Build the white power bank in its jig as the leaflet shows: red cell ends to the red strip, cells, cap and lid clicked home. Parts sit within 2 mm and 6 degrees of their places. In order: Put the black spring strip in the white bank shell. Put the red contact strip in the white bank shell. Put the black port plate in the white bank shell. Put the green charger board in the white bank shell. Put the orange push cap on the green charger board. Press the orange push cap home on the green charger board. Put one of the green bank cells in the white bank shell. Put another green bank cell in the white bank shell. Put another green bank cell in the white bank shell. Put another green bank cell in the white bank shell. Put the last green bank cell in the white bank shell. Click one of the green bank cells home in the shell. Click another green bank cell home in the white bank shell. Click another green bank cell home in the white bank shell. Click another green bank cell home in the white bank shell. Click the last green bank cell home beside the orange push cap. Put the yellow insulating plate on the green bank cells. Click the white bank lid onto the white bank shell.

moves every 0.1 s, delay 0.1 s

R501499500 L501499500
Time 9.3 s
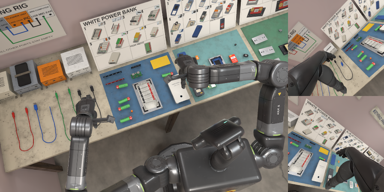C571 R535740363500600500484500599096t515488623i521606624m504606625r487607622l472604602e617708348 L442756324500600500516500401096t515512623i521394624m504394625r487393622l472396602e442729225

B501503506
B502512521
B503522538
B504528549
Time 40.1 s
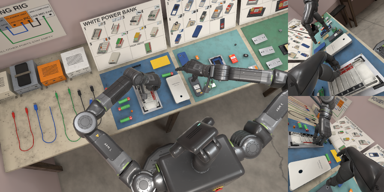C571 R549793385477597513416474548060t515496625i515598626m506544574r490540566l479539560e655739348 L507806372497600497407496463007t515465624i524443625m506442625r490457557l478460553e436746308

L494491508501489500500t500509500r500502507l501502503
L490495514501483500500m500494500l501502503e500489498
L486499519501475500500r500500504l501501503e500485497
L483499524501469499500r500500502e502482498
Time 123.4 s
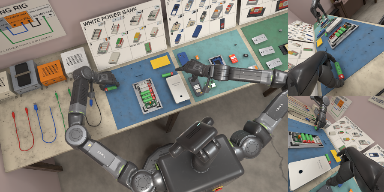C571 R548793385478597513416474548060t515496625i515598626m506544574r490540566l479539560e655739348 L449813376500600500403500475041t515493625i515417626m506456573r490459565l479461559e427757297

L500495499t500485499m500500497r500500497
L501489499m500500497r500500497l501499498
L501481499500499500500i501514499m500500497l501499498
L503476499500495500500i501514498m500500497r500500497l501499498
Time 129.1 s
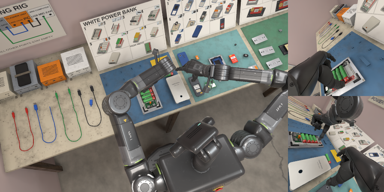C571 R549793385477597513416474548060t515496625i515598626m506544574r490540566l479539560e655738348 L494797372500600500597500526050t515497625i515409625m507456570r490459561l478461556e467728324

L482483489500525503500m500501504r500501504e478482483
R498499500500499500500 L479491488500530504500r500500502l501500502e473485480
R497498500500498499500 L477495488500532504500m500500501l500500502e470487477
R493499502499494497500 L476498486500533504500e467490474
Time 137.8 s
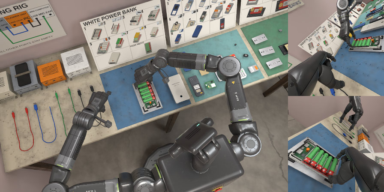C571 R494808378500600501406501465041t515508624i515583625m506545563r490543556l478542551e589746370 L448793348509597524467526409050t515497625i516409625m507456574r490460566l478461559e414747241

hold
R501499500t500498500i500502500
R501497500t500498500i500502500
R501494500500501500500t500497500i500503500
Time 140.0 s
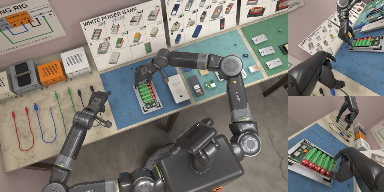C571 R494806379499600500404500471023t518521624i521573626m506543574r490540566l479539559e591744370 L448793348509597524467526409050t515497625i516409625m507456574r490460566l478461559e414747241

Ri500498500
Ri500499500
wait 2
R501500499
R500502499e496500500
R500507499e496501500
R501509500
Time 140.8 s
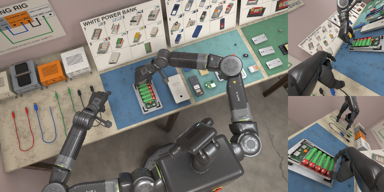C571 R493807379499600500404500472022t518521624i521573625m506543574r490540566l479539559e590744370 L448793348509597524467526409050t515497625i516409625m507456574r490460566l478461559e414747241

R502511500
R502515499t499501500
hold
R502514500i499500500
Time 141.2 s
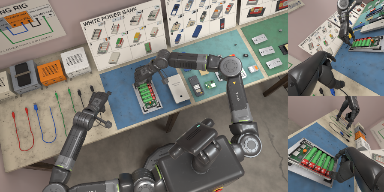C571 R493807379499600501404499472023t517520624i521572625m506543574r490540566l479539559e589744370 L449792348509597524467526409050t515497625i516409625m507456574r490460566l478461559e414747241

R502506500
R503498499i500501501
R504496495
R506495490i501500500
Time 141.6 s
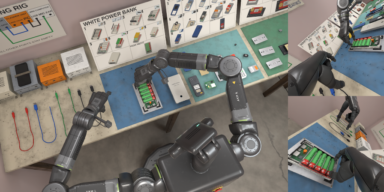C571 R494807379500600500404500471022t517521624i521573626m506543574r490540566l479539559e590744370 L448793349509597524467526409050t515497625i516409625m507456574r490460566l478461559e414747241

R507496486
R507499487e505492499
R504505491
R501509496
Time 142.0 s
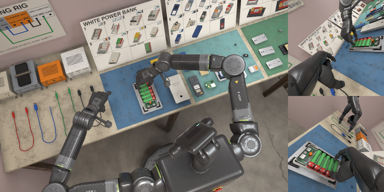C571 R496807374499600501404500472022t517521624i521572625m506543574r490540566l479539559e593741370 L448792348509597524467526409050t515497625i516409625m507456574r490460566l478461559e414747240

R501512499
R501515500
R502515500i499501500
R502514500
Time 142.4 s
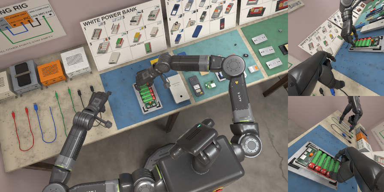C571 R495807374499600501404500472023t517520624i521572625m506543574r490540566l479539559e592742370 L449792348509597524467526409050t515497625i516409625m507456574r490460566l478461559e414747241

R502506500
R503499500
R504496496
R506495490i499499501
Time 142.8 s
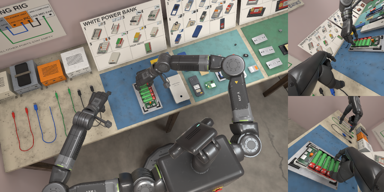C571 R496807374500600500404500471022t516521624i520573625m506543574r490540566l479539559e593741370 L448793349509597524467526409050t515497625i516409625m507456574r490460566l478461559e414747241

R506496486i500499500
R506499486
R504505492i501500500e499499500
R502509497e499501500
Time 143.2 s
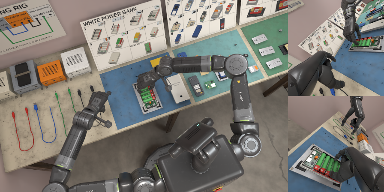C571 R497807369499600501404500472021t516521624i521572625m506543574r490540566l479539559e595740370 L448792348509597524467526409050t515497625i516409625m507456574r490460566l478461559e414747241

R501511500
R502515499i501502500
hold
R502514500i500504500
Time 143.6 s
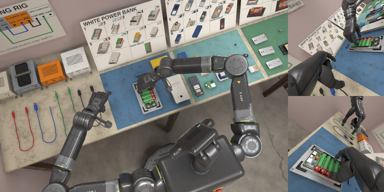C571 R497807369499600501404499472022t517520624i521571625m506543574r490540566l479539559e594739370 L449792348509597524467526409050t515497625i516409625m507456574r490460566l478461559e414747241

R502506500i500505500
R503498499i500505501
R504495494i500504501
R505495489i500499500
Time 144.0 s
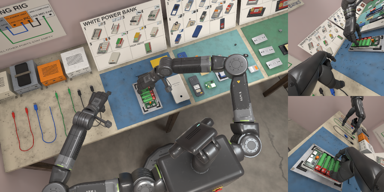C571 R498807369500600500404500472023t517521624i521576626m506543574r490540566l479539559e595739370 L448793349509597524467526409050t515497625i516409625m507456574r490460566l478461559e414747241

R506496486
R506500487i500497500
R504505492e499499500
R502510497e497501500
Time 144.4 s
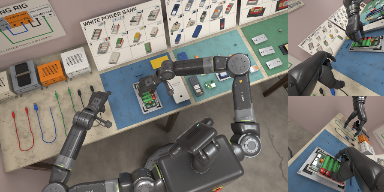C571 R499807364499600501404500471022t517521624i521573625m506543574r490540566l479539559e597737369 L448792348509597524467526409050t515497625i516409625m507456574r490460566l478461559e414747241

R501511500
R502515500
R502515500i500502500
R502514500
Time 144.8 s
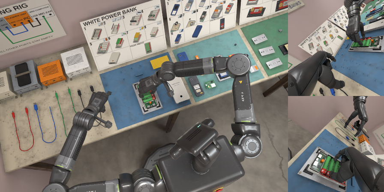C571 R499807364499600501404499472023t517520624i521572625m506543574r490540566l479539559e596737369 L449792348509597524467526409050t515497625i516409625m507456574r490460566l478461559e414747241

R502506500i499503500
R503498499i499504501
R504496495i499503501
R505495490i501500500
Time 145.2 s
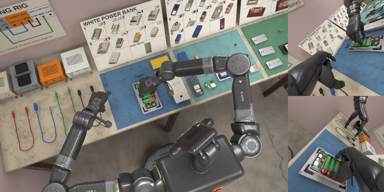C571 R500807363500600500404500471023t516521624i520575626m506543574r490540566l479539559e597736369 L448793349509597524467526409050t515497625i516409625m507456574r490460566l478461559e414747241

R506496486
R506499487
R504505492i500499500e499496499
R502510497
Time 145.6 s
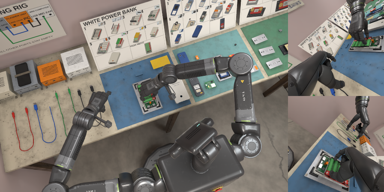C571 R501807359499600501404499472022t517521624i521573625m506543574r490540566l479539559e598734369 L448792348509597524467526409050t515497625i516409625m507456574r490460566l478461559e414747241

R501512499
R502514499
R502515500
R502514500
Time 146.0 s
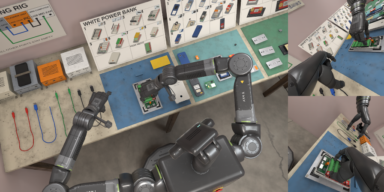C571 R501807359499600501404500472023t516520624i521572625m506543574r490540566l479539559e597734369 L449792348509597524467526409050t515497625i516409625m507456574r490460566l478461559e414747241

R503506500
R503498500
R502492500i499500500
R502488499i499499501
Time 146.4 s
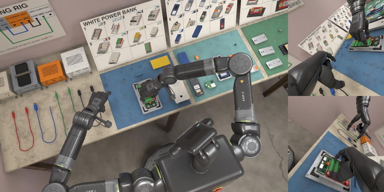C571 R501806359500600500404500471022t517521624i521572625m506543574r490540566l479539559e598734369 L448793349509597524467526409050t515497625i516409625m507456574r490460566l478461559e414747241

R502490499
Ri501500500
hold
hold
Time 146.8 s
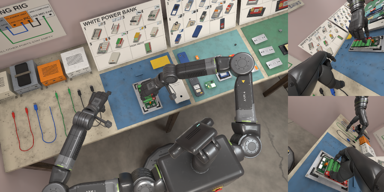C571 R501804359499600500404500471021t517521624i521572625m506543574r490540566l479539559e598733369 L448793348509597524467526409050t515497625i516409625m507456574r490460566l478461559e414747241

hold
R501499499t500499500i500502500
Rt500492502i500510502m499501512
Rt499480502i501518502m499514535
Rt499472499i502527499m499537547
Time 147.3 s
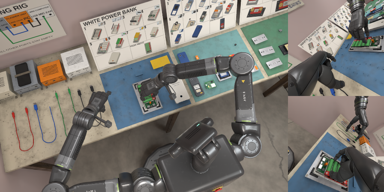C571 R501804359499600500404500471029t516517626i521578627m506543581r490540566l479539559e598733368 L448793348509597524467526409050t515497625i516409625m507456574r490460566l478461559e414747241

Rt499475497i502524497m501558538
Ri502515497m501545517
Rm501527502
Rm501512499
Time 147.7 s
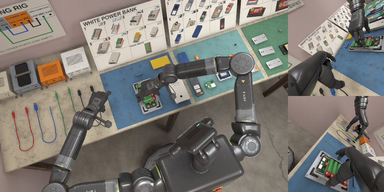C571 R501804359499600500404500471096t515489623i524605624m506598626r490540566l479539559e598733369 L448793348509597524467526409050t515497625i516409625m507456574r490460566l478461559e414747241

hold
R501498500t500505501i500492501m500492500
R501498501500501500500t500510501i500486501m500488500
R503498506500505500500t500514501i500487501m500488500
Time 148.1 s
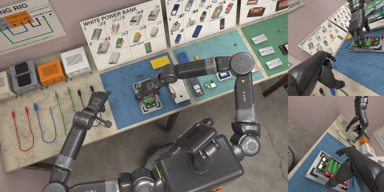C571 R501804359499600500404500471095t515491624i524601625m506600625r490540566l479539559e598733368 L448793348509597524467526409050t515497625i516409625m507456574r490460566l478461559e414747241

R505499512500510500500t500504501i499500500m500501500e504489497
R508499522500517500500t500508501i500498500m500497500r500500499l500500499e505483495
R511499531500524500500t500503500m500496500r500500501l501500500e503477492
R513499540500531500500i500498500m500497500r499500500
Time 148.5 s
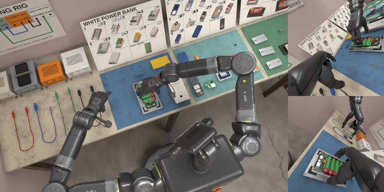C571 R503804365500600500401500489077t515501625i524593626m506594625r490540565l479539559e600727367 L448793348509597524467526409050t515497625i516409625m507456574r490460566l478461559e414747241

R515499544500535500500t500507500i500497500m500496500r500501498l500501498e500475490
R515498546501536500500t499500500i500499500m500499500r500501500l500500501e500486494
R516499547501537501500t500503500i500498500m500497500l500500501e503498499
R516500548501537501500t500497499i500500499m500501500r500500501e504509504
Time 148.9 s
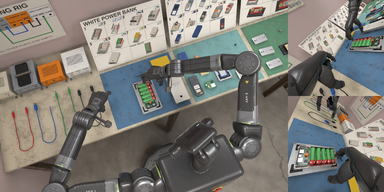C571 R509804383500600500407500536069t515506625i524590626m506590625r490541565l479539559e601721364 L448793348509597524467526409050t515497625i516409625m507456574r490460566l478461559e414747241

R515499549500538500500e505519508
R515499547500537500500i500501500m500501500
R515503545501536500500
R512505539502531500500e489514505 Le500500500
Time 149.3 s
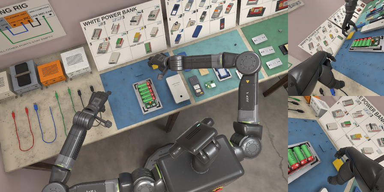C571 R514804403499600500437500577072t515504624i524590625m506590625r490541566l479539560e601726366 L448793349509597524467526409050t515497625i516409625m507456574r490460566l478461559e414747241

R510510531501525500500e490518506
R508511521500517500500e492516505
R505507511500509500500e492509503
R502504504500504500500
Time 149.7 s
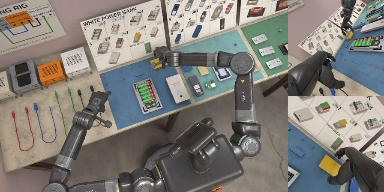C571 R518808415499600501464499593072t515504624i524591625m506590625r490541566l479539560e598731368 L448793349509597524467526409050t515497625i516409625m507456574r490460566l478461559e414747241

hold
hold
hold
R502501499501500500500t500502500
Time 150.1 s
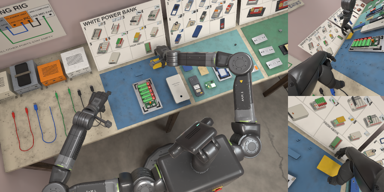C571 R518809415499600501466499594072t515504624i524591625m506590625r490541566l479539560e598732368 L448793348509597524467526409050t515497625i516409625m507456574r490460566l478461559e414747240

R503504499t500507500i500497500m500497500l500500499
R503510500500501500500t500502500i500498500m500498500l500500499
R502514500500501500500t500504500m500498500
R501512499t500498500i500499500m500499500l500500501
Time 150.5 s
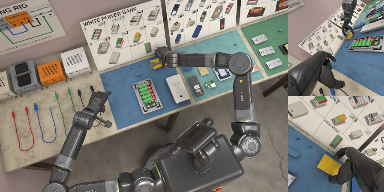C571 R518812415500600501466499594066t515508624i524589625m506588625r490541566l479539559e597734369 L448793348509597524467526409050t515497625i516409625m507456574r490460566l478461559e414747241

R501507499l500500501
R501502499
Ri500499500
hold
hold
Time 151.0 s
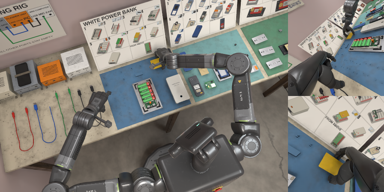C571 R518814415500600501466499594066t515507624i524587625m506588625r490541566l478539560e597735369 L448793348509597524467526409050t515497625i516409625m507456574r490460566l478461559e414747241

hold
Rt500503500i500497500m500497500
Rt500506500i500495500m500495500
Ri500495500m500495500
R501500500i500495500m500495500
Rt500505500i500495500m500495500
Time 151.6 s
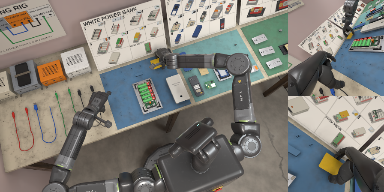C571 R518814415500600501466499594058t515509624i524582625m506583625r490541566l478539560e597735369 L448793348509597524467526409050t515497625i516409625m507456574r490460566l478461559e414747241

Rt500505500i500495500m500495500
Rt500501500i500501500m500495500
Rt500502500i500499500m500499500l501500499
hold
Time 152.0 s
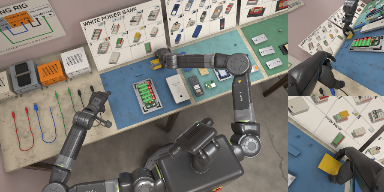C571 R518814415500600501466499594056t515509624i524580625m506580626r490541566l479539560e597735369 L448793348509597524467526409050t515497625i516409625m507456574r490460566l478461559e414747241

R501498499i500499500r500500499
R501494499l500500499
R501486499500499500500
R500478497500498500500e503486496
R498474492500493500500
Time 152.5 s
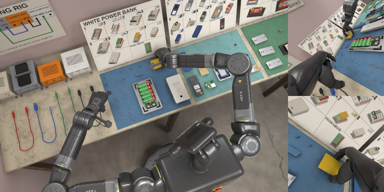C571 R518811415500600501466499594056t515509624i524580626m506580626r490541565l479539558e598732368 L448793349509597524467526409050t515497625i516409625m507456574r490460566l478461559e414747241

R495476485500486500500
R492482477500478500500
R488490470500471500500
R486496465500466500500e509500500
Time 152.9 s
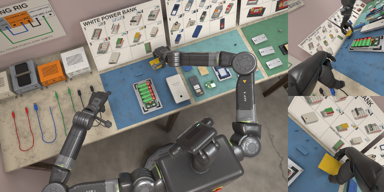C571 R515803408500600501445499584056t515509624i524580626m506580626r490541565l479539558e602729367 L448793348509597524467526409050t515497625i516409625m507456574r490460566l478461559e414747241

R484499461500463500500
R484498460500462501500
R484499460499461501500
R484499460499461500500
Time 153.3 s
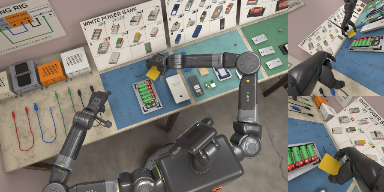C571 R509803393499600501411499546056t515509624i524580626m506580626r490541565l479539558e605732368 L448793348509597524467526409050t515497625i516409625m507456574r490460566l478461559e414747241

R484499461499462500500
R484500461500463500500e488525506
R485502463500464500500e485522504
R488504470500471500500
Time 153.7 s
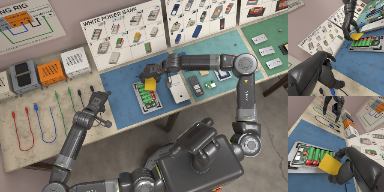C571 R502803377499600501400500495056t515509624i524580626m506580626r490541565l479539558e601741370 L448793349509597524467526409050t515497625i516409625m507456574r490460566l478461559e414747241

R492504477499478501500
R496505485499486501500
R498503492500492500500
hold
